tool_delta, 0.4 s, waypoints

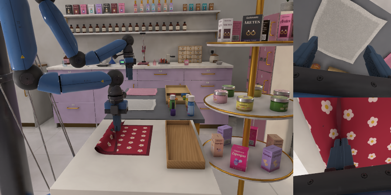R -137 368 894, 0 100 0, 100 0 -7, 2. L -116 211 1360, 0 100 0, -20 0 98, 94. Base. Camera 407, 0 25 97, 100 2 0

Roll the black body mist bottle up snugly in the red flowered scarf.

R500502506500500500517 L500500501 B500500500
